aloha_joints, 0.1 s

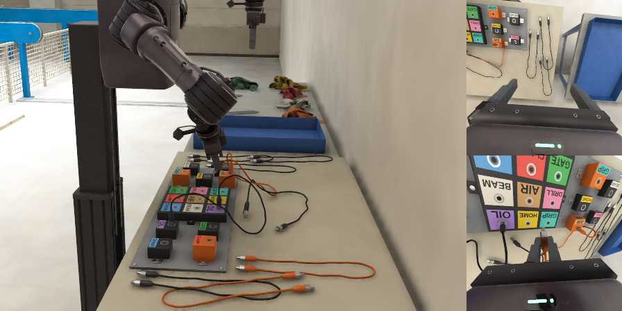R joints 57 40 -104 129 -42 -46 140, 256 8 142, 17 40 -90, -25 90 35, 14. L joints 10 136 -19 107 -70 42 102, 343 511 454, 0 0 -100, 0 100 0, 110. Torso joints 926. Base. Camera 385 -1541 670, -5 95 -31, 100 6 2
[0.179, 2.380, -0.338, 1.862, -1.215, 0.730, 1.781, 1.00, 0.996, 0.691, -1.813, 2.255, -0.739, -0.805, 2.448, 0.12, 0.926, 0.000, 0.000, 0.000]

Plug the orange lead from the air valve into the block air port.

[0.175, 2.378, -0.336, 1.862, -1.214, 0.727, 1.783, 1.00, 0.949, 0.732, -1.900, 2.303, -0.484, -0.962, 2.174, 0.00, 0.927, 0.000, 0.000, 0.000]
